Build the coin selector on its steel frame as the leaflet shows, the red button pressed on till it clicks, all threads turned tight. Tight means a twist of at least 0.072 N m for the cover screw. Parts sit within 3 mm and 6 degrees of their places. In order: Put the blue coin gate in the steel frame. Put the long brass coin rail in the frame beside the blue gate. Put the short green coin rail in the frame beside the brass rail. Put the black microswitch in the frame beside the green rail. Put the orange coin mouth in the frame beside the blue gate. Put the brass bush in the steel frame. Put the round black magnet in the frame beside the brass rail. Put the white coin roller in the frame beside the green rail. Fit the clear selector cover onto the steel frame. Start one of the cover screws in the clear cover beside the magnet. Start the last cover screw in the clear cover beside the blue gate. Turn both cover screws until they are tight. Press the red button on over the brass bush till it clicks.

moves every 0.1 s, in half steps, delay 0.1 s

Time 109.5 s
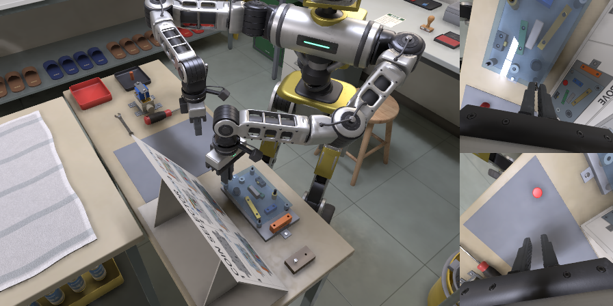C547 R476681445500600500519500402018e447617510 L499689403500600500433500425007e570642406

hold
L502504498
L502498498
hold
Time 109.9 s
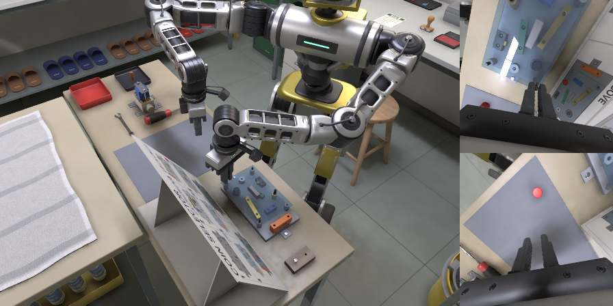C547 R476681445500600500518500402018e447617510 L499689403500600500433500425007e570642406

L500496498
hold
hold
hold
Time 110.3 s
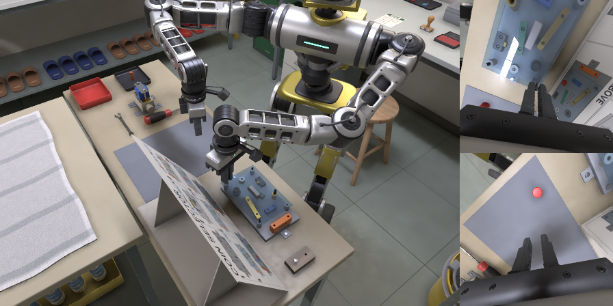C547 R476681445500600500519500402018e447617510 L499689403500600500434500425007e570642406

L498500500
hold
L498500500
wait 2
L500504500
L500506500
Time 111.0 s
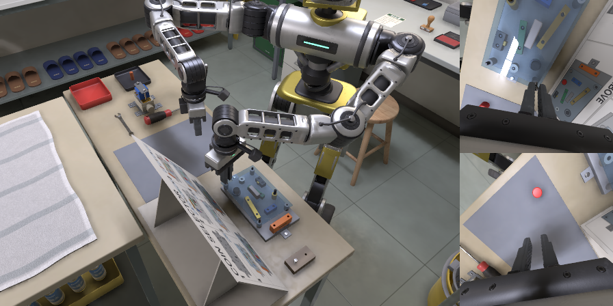C547 R476681445500600500518500402018e447617510 L498689403500600500434500425007e570642407

L500510500
L500510500
hold
hold
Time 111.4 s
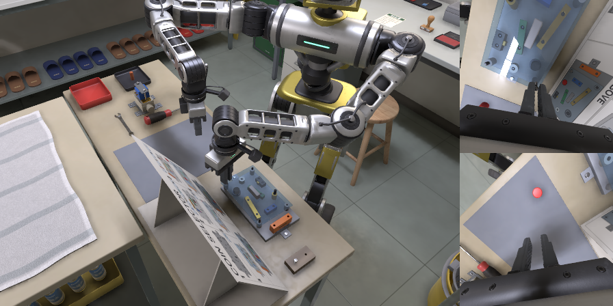C547 R476681445500600500518500402018e447617510 L498689403500600500434500425007e570642407

L502504500
L502498500
L500496502
L499496504
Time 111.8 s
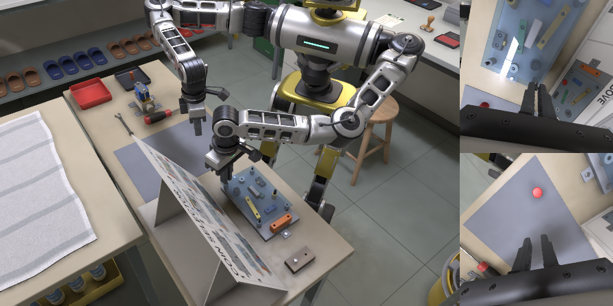C547 R476681445500600500518500402018e447617510 L498689403500600500434500425007e570642406

hold
hold
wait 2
L498500500
hold
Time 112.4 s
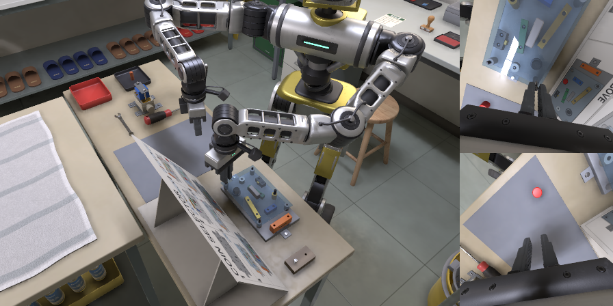C547 R476681445500600500519500402018e447617510 L498689404500600500434500425007e570642407

hold
hold
L500504500
L500508500
L500512500
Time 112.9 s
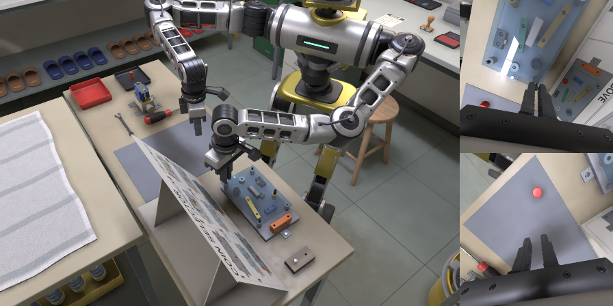C547 R476681445500600500518500402018e447617510 L498689404500600500434500425007e570642407

L500512500
hold
hold
L502512500
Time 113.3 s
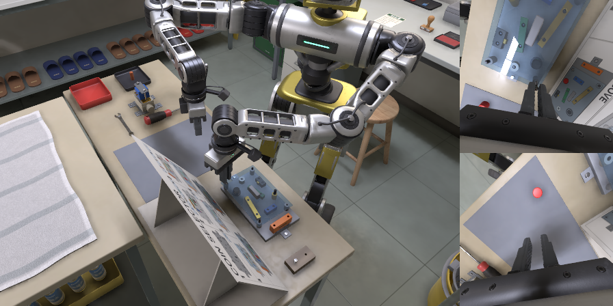C547 R476681445500600500518500402018e447617510 L498689404500600500433500425007e569642407

hold
hold
L502504498
L504498497
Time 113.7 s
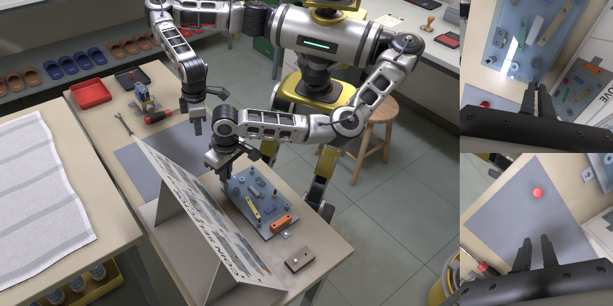C547 R476681445500600500518500402018e447617510 L498689404500600500433499425007e570642407

L506496497
L507496495
L506498497
hold
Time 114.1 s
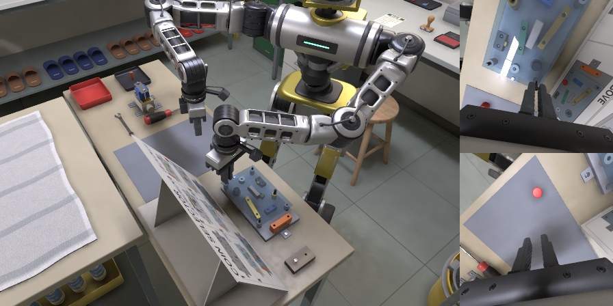C547 R476681445500600500519500402018e447617510 L499689403500600500434500425007e571642406

hold
hold
L500504500
L500508500
L500510500
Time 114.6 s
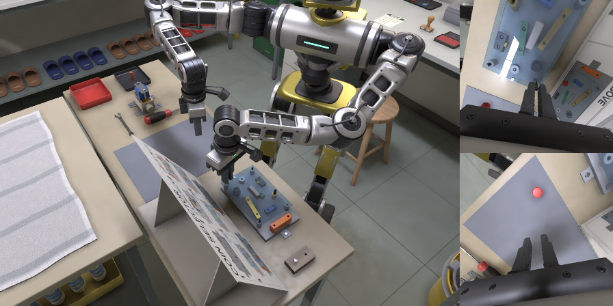C547 R476681445500600500518500402018e447617510 L499689403500600500434500425007e571642406

L500512500
hold
hold
L500512498
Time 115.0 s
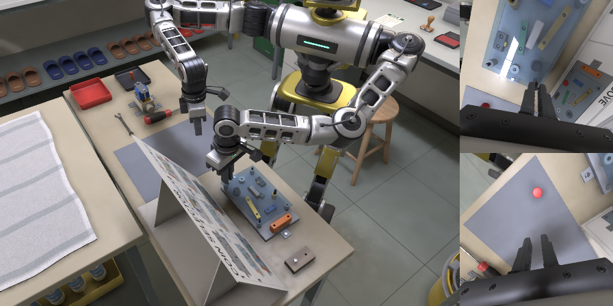C547 R476681445500600500518500402018e447617510 L499689403500600500433500425007e571642406

hold
hold
L502504498
L502498498
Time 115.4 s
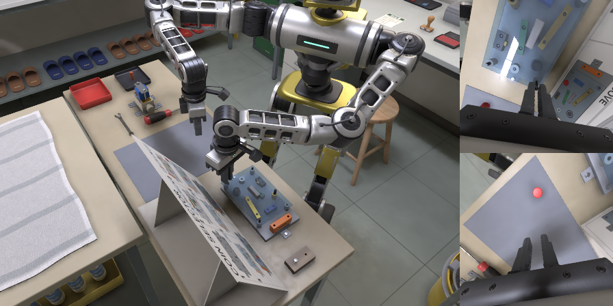C547 R476681445500600500518500402018e447617510 L499689404500600500433500425007e570642406

L500496498
L496496503
hold
hold
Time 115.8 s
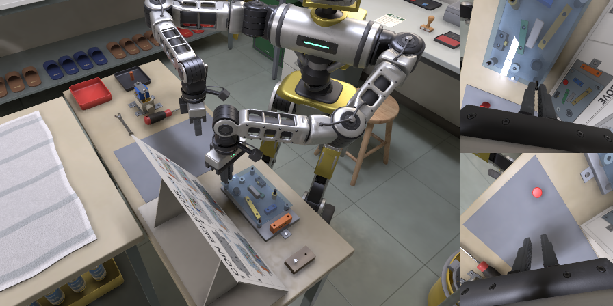C547 R476681445500600500519500402018e447617510 L498689404500600500433500425007e570642407

hold
hold
L500500502
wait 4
L498500500
hold
hold
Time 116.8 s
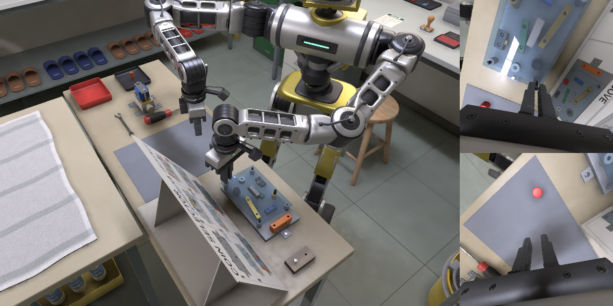C547 R476681445500600500518500402018e447617510 L498689404500600500434500425007e570642407

hold
L500504500
L500508500
L500510500
L500510500
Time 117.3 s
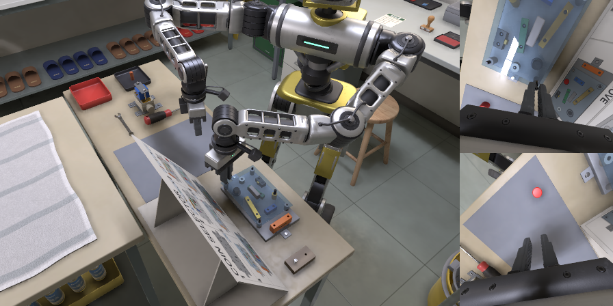C547 R476681445500600500518500402018e447617510 L498689404500600500434500425007e570642407

hold
hold
hold
L502504498
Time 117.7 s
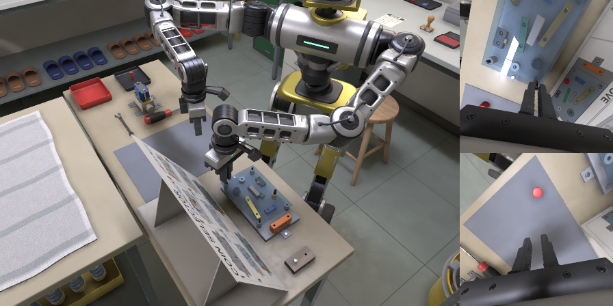C547 R476681445500600500518500402018e447617510 L498690404500600500433500425007e570642407

L504498497
L505496495
L505496493
hold
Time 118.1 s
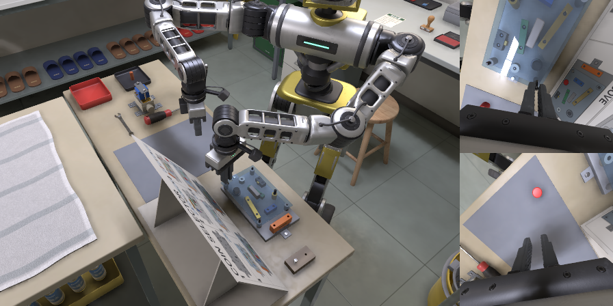C547 R476681445500600500519500402018e447617510 L499689404500600500434500425007e570642406

L502500498
hold
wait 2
L498500500
hold
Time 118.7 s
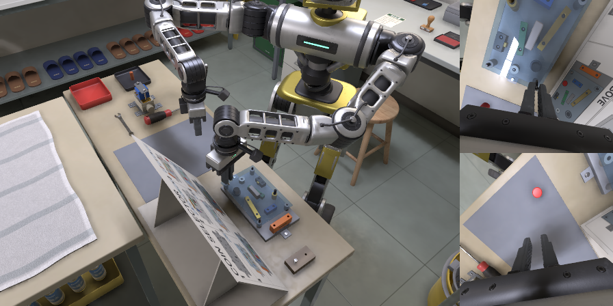C547 R476681445500600500518500402018e447617510 L499689403500600500434500425007e570642406

hold
hold
L500504500
L500508500
L500512500
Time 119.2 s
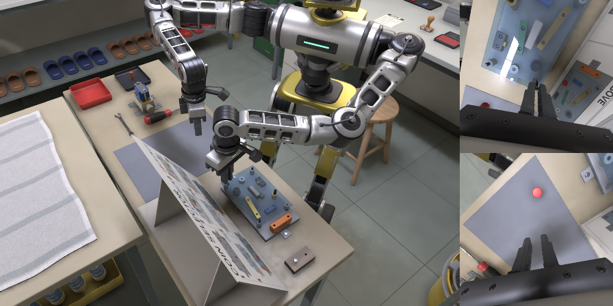C547 R476681445500600500518500402018e447617510 L499690403500600500434500425007e570642406

L500512500
L502512500
hold
hold
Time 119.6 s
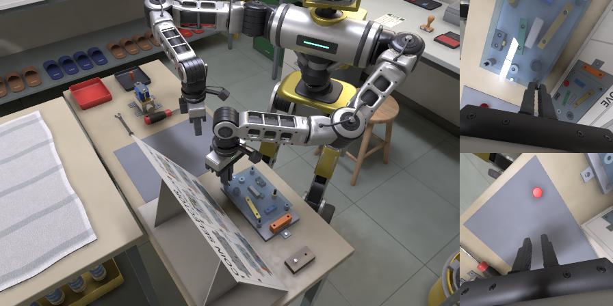C547 R476681445500600500518500402018e447617510 L499691403500600500433500425008e570643406

hold
L502508498
L502512498
L502514498
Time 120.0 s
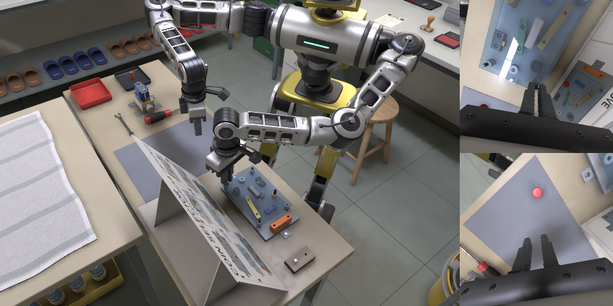C547 R476681445500600500518500402018e447617510 L499691403500600500433500425008e570643406

L500510500500506500500
L500508500500546500500
L500508500500588500500e500498498
L500508500502610500500e502500500
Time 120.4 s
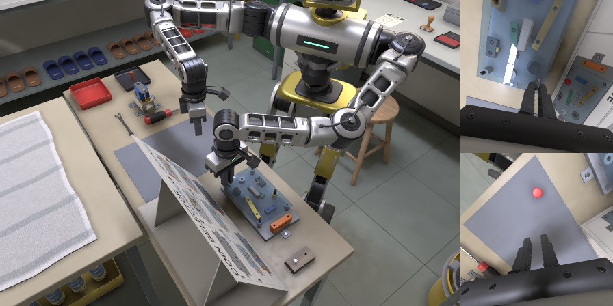C547 R476681445500600500519500402018e447617510 L499692403500600500413500450008e571643406

L500508500500606500500
L500508500500568500500
hold
hold
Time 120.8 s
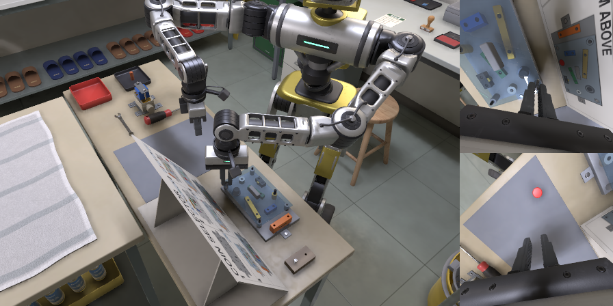C547 R476681445500600500518500402018e447617510 L499692403500600500400500499008e571642406

hold
L502508500500500498510
hold
hold
hold
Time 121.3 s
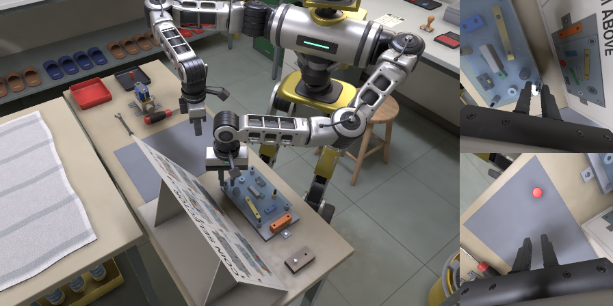C547 R476681445500600500518500402018e447617510 L499693403501600500400501499018e571642406

hold
hold
L498482500
R502500498 L502468498
R509502484 L511466486500492500500
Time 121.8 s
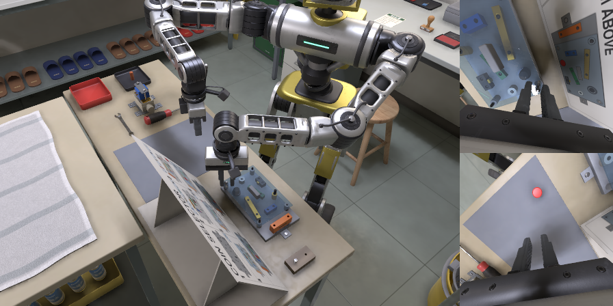C547 R476681445500600500519500402018e447617510 L499691403500600500400500499018e571640406

R518502466 L524474467500480500500
R529504439 L535482450500472502500
R540506421 L542490441500466500500
R548506411 L545496436500464500500
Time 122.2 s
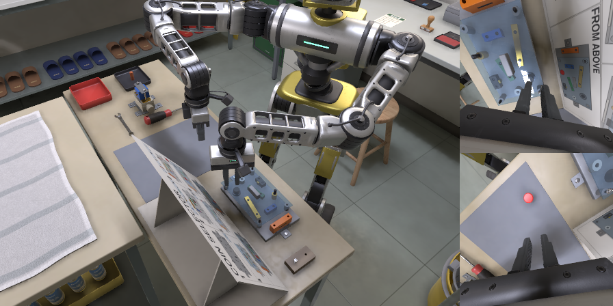C547 R480681438500600500518500402018e447617501 L503686397500600500401500486018e575639402

R548506409 L547498436500464500500
R548508409 L547500436500464500500
R546512412 L547502436500464500500
R542514421 L545502436500466500500
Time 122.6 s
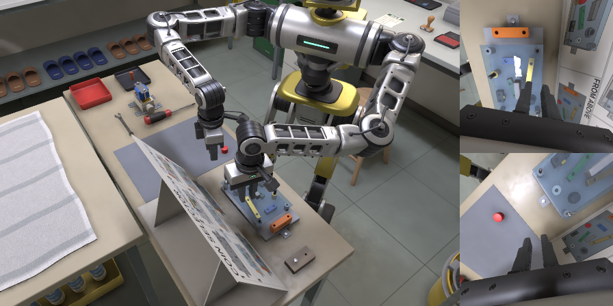C547 R490683418500600500518500402018e454617480 L513685383500600500408500460018e584640396

R536518434e541508437 L545502436500466500500
R522520457e529506460 L545500436500464500500
R509520482 L547502436500464500500
R501512496 L547504436500464498500
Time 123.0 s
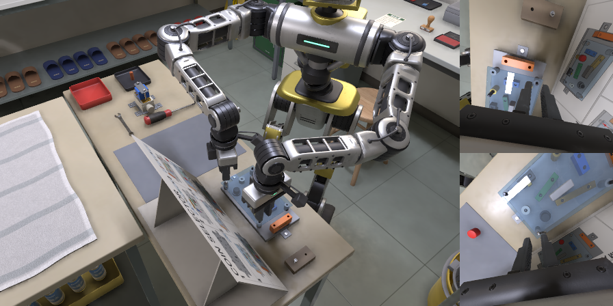C547 R498687404500600500519500402018e463620466 L525686368500600500424500435018e593639392

R500504498 L545502436500464498500
L545506436500464500500
L545508436500466500500
L542512441500468500500
